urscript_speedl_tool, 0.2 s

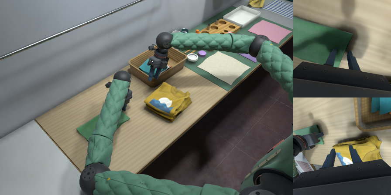R 50 875 1009, -24 94 -24, 66 34 67, 43. L -121 1011 894, -8 99 -8, 69 12 71, 34. Base. Camera 1027, 1 71 70, 100 -2 0

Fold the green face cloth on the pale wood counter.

speedl(in_tool([0.000, 0.000, 0.000, 0.00, 0.00, 0.00]), a=5) # right
rq_move(155) # right
speedl(in_tool([-0.001, -0.006, 0.002, 0.01, 0.00, 0.00]), a=5) # left
rq_move(186) # left
set_base([0.000, 0.000, 0.00])
